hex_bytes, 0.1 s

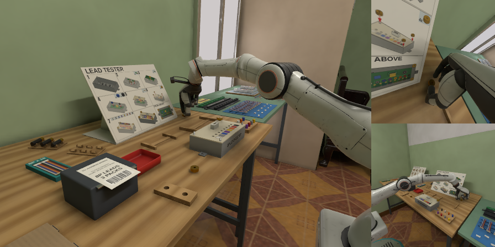R 2 308 1107, -2 100 4, -22 -4 97, 16, tips 24 40 155, 25 93 156, 9 61 105, -14 57 94, -30 55 85. Base. Camera 317, 1 31 95, 100 -2 0

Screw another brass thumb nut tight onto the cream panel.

7FB801835800800800E2B800800800800800800800800800800800800800800800800800800
